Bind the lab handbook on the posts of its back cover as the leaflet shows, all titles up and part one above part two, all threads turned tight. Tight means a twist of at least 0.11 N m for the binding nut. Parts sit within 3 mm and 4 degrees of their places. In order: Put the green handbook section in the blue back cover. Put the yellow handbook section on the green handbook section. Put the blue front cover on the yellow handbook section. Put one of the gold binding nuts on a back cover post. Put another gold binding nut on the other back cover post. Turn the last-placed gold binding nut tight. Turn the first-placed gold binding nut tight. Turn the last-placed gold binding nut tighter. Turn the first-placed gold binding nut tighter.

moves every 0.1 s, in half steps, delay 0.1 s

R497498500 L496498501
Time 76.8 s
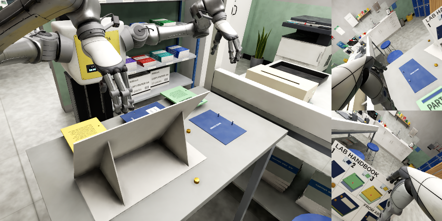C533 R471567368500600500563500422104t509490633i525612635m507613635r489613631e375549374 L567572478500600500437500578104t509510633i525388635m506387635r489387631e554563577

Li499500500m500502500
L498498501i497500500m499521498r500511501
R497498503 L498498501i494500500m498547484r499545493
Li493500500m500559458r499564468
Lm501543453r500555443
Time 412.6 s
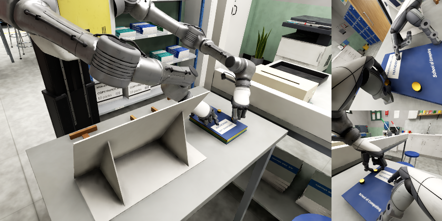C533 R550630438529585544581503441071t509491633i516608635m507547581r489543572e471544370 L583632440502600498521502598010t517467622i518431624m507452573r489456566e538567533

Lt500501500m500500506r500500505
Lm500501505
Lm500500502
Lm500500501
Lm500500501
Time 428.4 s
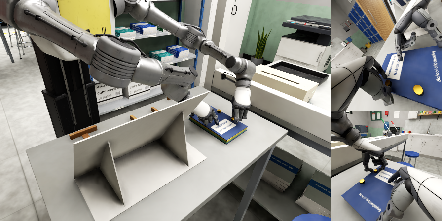C533 R550630438530585544581503441071t509491633i516608635m507547581r489543572e471544370 L584632439499600497513503599013t516470622i518429624m507454580r489456571e538567533

hold
hold
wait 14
L496502501496500501500
L496502501490500501500
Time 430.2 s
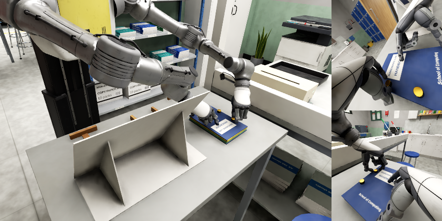C533 R550630438530585544581503441071t509491633i516608635m507547581r489543572e471544370 L584632439500600496511504599013t516470622i518429624m507454580r489456571e538567535

L497502503491500502500
L500502500496500501500
hold
hold
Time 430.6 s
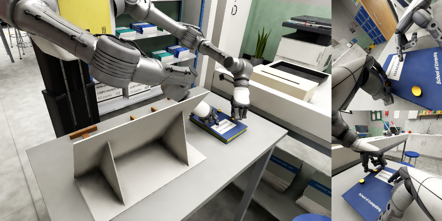C533 R550630438530585544581503441071t509491633i516608635m507547581r489543572e471544370 L583633440499600491511509599012t516470622i518429624m507454580r489456571e536568536

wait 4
Ri498489502
hold
hold
Lt500499501
hold
L499500498
hold
hold
Ri497489502
Lt500499500
Lt501495500i501504500
Lt501494500i501505500
Li501505500
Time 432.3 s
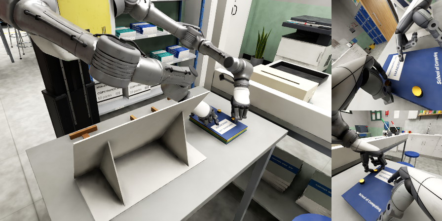C533 R550630438530585544581503441071t509491633i517608635m507547581r489543572e471544370 L583633439499600491511509599009t517467623i518430624m507454580r489456571e536568536

Lt500500499i500505500
Lt500501500i500505500
Lt500498499i500501499
Lt501488497i501508496m500499498r500500498
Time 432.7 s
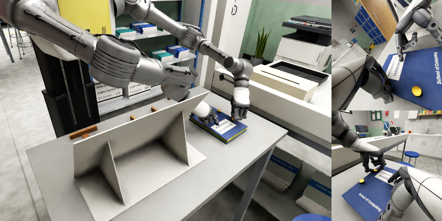C533 R550630438530585544581503441071t509491633i516608635m507547581r489543572e471544370 L583633439499600491511509599006t517466622i519435624m507454580r489456571e536568536

Lt502479493i503515491m500500497r500500497
Lt503476491i504520489m500500496r500500497
Lt502478491m500500497r500500497
Lt502478491m500500497r500500497
Lt502478491m500500497r500500497
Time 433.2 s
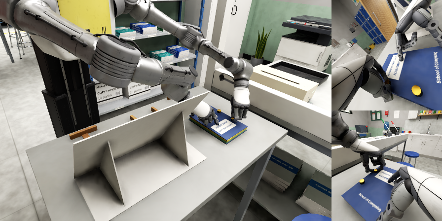C533 R550630438530585544581503441071t509491633i516608635m507547581r489543572e471544370 L583633440499600491511509599003t517464622i519436623m507453576r489456568e536568536

Lt502478491m500500497r500500497
Lt502477491m500500497r500499497
Lt502477491m500500497r500499497
Lt502477491m500500497r500499497
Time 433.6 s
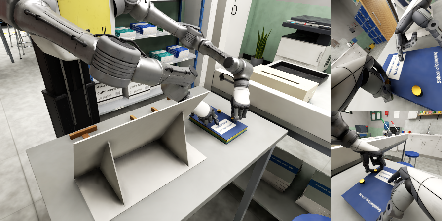C533 R550630438530585544581503441071t509491633i516608635m507547581r489543572e471544370 L583633440499600492511509599003t517464622i520436623m507453572r489456564e536568536

Lt502478491m500499497r500499498
Lt502478491r500499498
L499500498500504500500t502478491m500499498r500498499
L499500498500514500500t502478491m500499499
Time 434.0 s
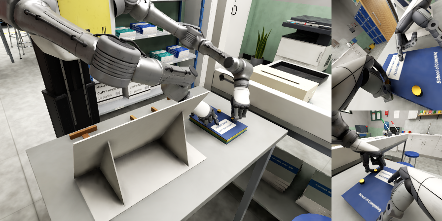C533 R550630438530585544581503441071t509491633i516608635m507547581r489543572e471544370 L583633440499600492511509599003t517464622i520436623m507452569r489455561e536568536

L497500497500524500500t502478491
L497500497500530500500t502478491
L497500497500526500500t502478491
L499500498500514500500t502478491
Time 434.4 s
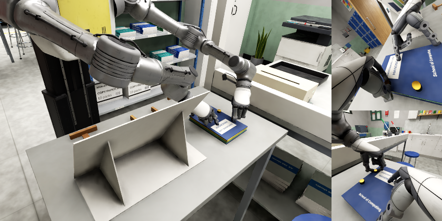C533 R550630438530585544581503441071t509491633i516608635m507547581r489543572e471544370 L583633440498600492527508596004t517463622i519436623m507451568r489453560e538567531

Lt502478491
Lt502478491
Lt502478491
Lt502478491
Lt502478491
Lt502478491
Lt502478491
Lt502478491
Lt502478491
Lt502478491
L497500497500508500500t502478491
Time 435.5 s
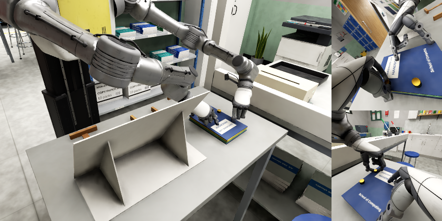C533 R550630438530585544581503441071t509491633i516608635m507547581r489543572e471544370 L583633440497600492530508595003t517463622i519436623m507451568r489453560e539567530

L499500498500518500500t502478491
L499500498500526500500t502478491
L500500497500530500500t502478491
L500500497500524500500t502478492
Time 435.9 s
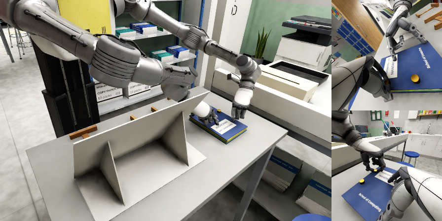C533 R550630438530585544581503441071t509491633i516608635m507547581r489543572e471544370 L583633440496600492545509589004t517463622i519436623m507451568r489453560e540566525

L500500497500514500500t502478492
Lt502478492
Lt502478491
Lt502478491
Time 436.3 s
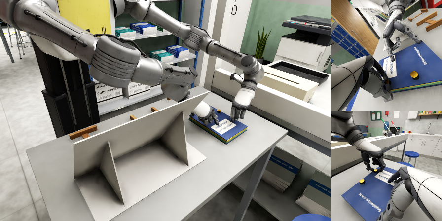C533 R550630438530585544581503441071t509491633i516608635m507547581r489543572e471544370 L583633440495600493550509586004t517463622i519436623m507451568r489453560e540566522

Lt502478491
Lt502478491
Lt502478491
Lt502478491
Lt502478491
Lt502478491
Lt502478491
Lt502478491
Lt502478491
Lt502478491
Lt503478491
Lt503478491
Lt503478491
Lt503478491
Lt503478491
Lt503478491
Lt503478491
Lt503478491
Lt503478491
Lt503478491
Lt503478491
Lt503478491
Lt503478491
Lt503478491
Lt503478491
Lt503478491
Lt503478491
Lt503478491
Lt503478491
Lt503478491
Lt503478491
Lt503478491
Lt503478491
Lt502485494i502515492
Lt500495499i500505498
Lt500501500i501500500
Li501499500
L499502498t500501500
Li500499500
Lt499503500i499497500
Lt499505501i499495500m500501504r500502503
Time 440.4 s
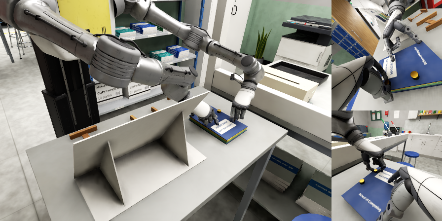C533 R550630438530585544581503441071t509491633i516608635m507547581r489543572e471544370 L583633439495600492550509586007t517466622i519433624m507451568r489453560e540566522

Lt499506501i499496500m500502507r500501505
Lm500502508r500501506
Lt499505501m500501508r500501506
Lt499505501r500501505
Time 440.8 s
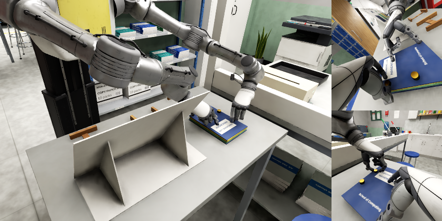C533 R550630438530585544581503441071t509491633i516608635m507547581r489543572e471544370 L583633439495600492550509586011t517468622i518429624m507454575r489455566e540566522

Lm499499504r500502504
hold
hold
Lt499504502r500500501
hold
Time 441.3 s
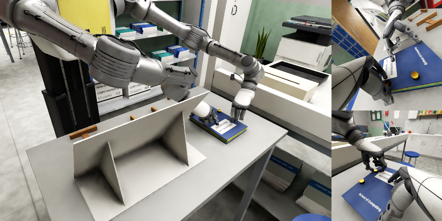C533 R550630438530585544581503441071t509491633i516608635m507547581r489543572e471544370 L583633439495600492550509586013t516470622i518429624m506453580r489457571e540566522

hold
hold
hold
hold
hold
hold
hold
Lt499503502
hold
hold
hold
hold
hold
hold
hold
hold
hold
hold
Lt499504502
hold
hold
hold
Lt499504501
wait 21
L501500502
L501486502
L500468503500498500500
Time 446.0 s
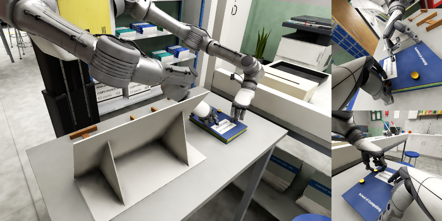C533 R550630438530585544581503441071t509491633i516608635m507547581r489543572e471544370 L583632439495600493550509586013t516470622i518429624m506453580r489457571e541566522

L494464505500488500500t500499500
L491472511500476500500t501497499
L486486515501468502500
L486494515501464502500e487496556
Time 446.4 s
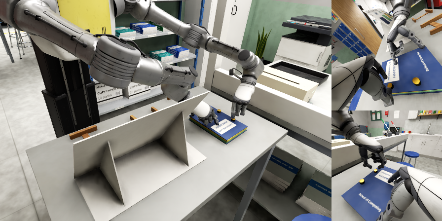C533 R550630438530585544581503441071t509491633i516608635m507547581r489543572e471544370 L583627440496600493543508590015t516472623i518429624m506453580r489457571e540564529

L486500515500462500500
L486500515502462499500
L485500516500462500500
L486500515500462500500
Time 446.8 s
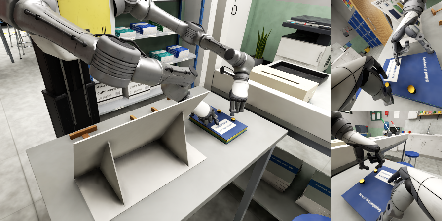C533 R550630438530585544581503441071t509491633i516608635m507547581r489543572e471544370 L580626444498600493517507598013t516470622i518429624m506453580r489457571e537564541

L486500515500462500500
L485500513501464502500
L485502513501464502500
L485502513502462499500
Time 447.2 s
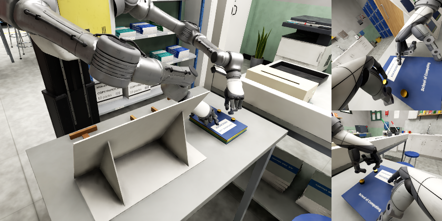C533 R550630438530585544581503441071t509491633i516608635m507547581r489543572e471544370 L577626447499600494490506599013t516470622i518429624m506453580r489457571e533565550

L486500515502462499500
L485500513502462499500
L488502513501462502500
L488502513503462500500
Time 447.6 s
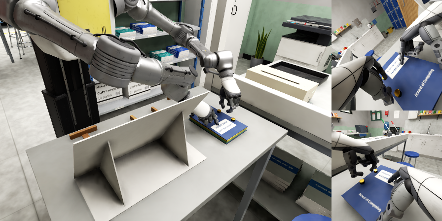C533 R550630438530585544581503441071t509491633i516608635m507547581r489543572e471544370 L574626450501600495461505592013t516470622i518429624m506453580r489457571e525573555

L488500513503462500500
L485500513502462499500
L486502515502466499500
Ri498490502 L489502512502470499500
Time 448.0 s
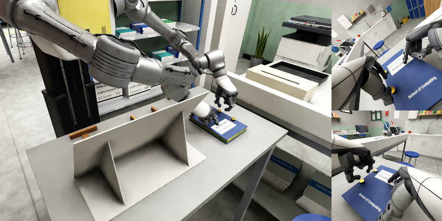C533 R550630438530585544581503441071t509491633i516608635m507547581r489543572e471544370 L572626453502600496438504578013t516470622i518429624m506453580r489457571e518581556

L491502508503476500500
L494500505503482500500
L495500504
hold
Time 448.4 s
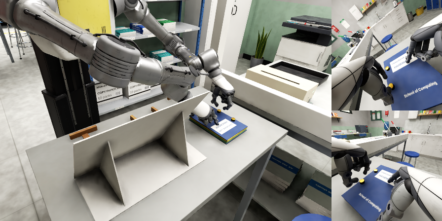C533 R550630438529585544581503441071t509491633i517608636m507547581r489543572e471544370 L571626455502600497426504567013t516470622i518429624m506453580r489457571e515585555

L499500498500500500500
Ri497491501 L499500498
hold
hold
hold
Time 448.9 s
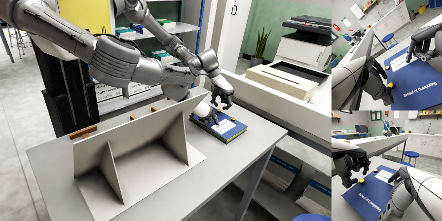C533 R550630438530585544581503441071t509491633i517608635m507547581r489543572e471544370 L570626456502600497426504567013t516470622i518429624m506453580r489457571e515585555

Ri497490502
Ri497489502
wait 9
L500512497
L500524497
L499530498
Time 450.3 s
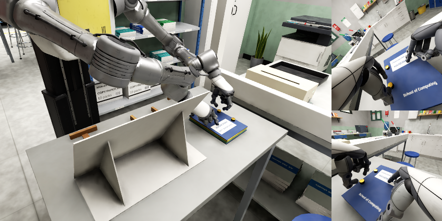C533 R550630438529585544581503441071t509491633i516608635m507547581r489543572e471544370 L571628455502600497426504567013t516470622i518429624m506453580r489457571e515585555

L499524498
L499514498
hold
hold
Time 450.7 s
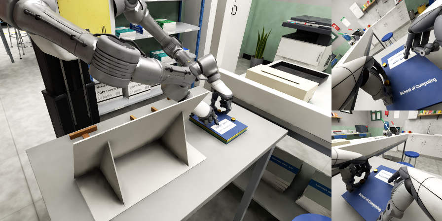C533 R550630438529585544581503441071t509491633i516608635m507547581r489543572e471544370 L571632455502600497426504567013t516470622i518429624m506453580r489457571e513587554

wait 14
L500500500500502500500t501497500i500503500
Lt501495500i500505500
L500500500t501495500i500505500
L500500500500506500500t501495500i500505500
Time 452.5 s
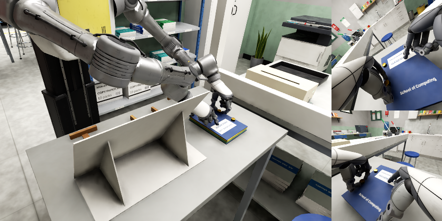C533 R550630438529585544581503441071t509491633i516608635m507547581r489543572e471544370 L571632455502600497426504568008t517467622i518432624m506453580r489457571e513587554

L499502498502546499500t500499500i500505500
L500502497503588500500i501506500
L502498499501604502500t500497499i500502499
L504500502500600503500t501492498i501504498m500500498r500500498
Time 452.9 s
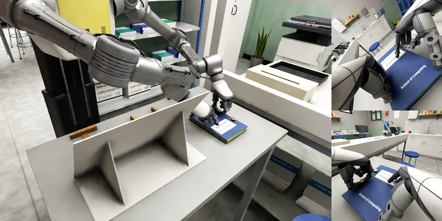C533 R550630438529585544581503441071t509491633i516608635m507547581r489543572e471544370 L570633455502600498467502595006t517467623i519436624m506453580r489457571e525570558

L505500503498598501500t501488496i501507496m500500496r500500497
L504498502498598501500t501488496i501508496r500500497e553454445
L502498499500600503500t501490497i501509496m500500497r500500497
L499498496501608504500t501491497m500500497r500500497
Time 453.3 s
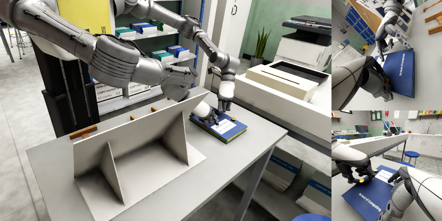C533 R550630438530585544581503441071t509491633i517608635m507547581r489543572e471544370 L571633455501600497527502596003t518463622i518435623m506453576r489456568e535558553

L499498496501616504500t501492497m500500497r500500497
L499498496500618503500
L497496497501608502500t500495499i501507498
L499496498503578500500t500499500i500502500m500500501r500500501
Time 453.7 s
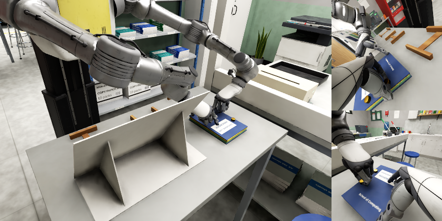C533 R550630438530585544581503441071t509491633i516608635m507547581r489543572e471544370 L571633455497600497592504540003t518463622i518434624m507453573r489456565e543559526

L499496498504546502500t500501500i500500499
Li500500499
L500500500503492500500t500501500i500500499
L500500500502446499500t500501500e495500549
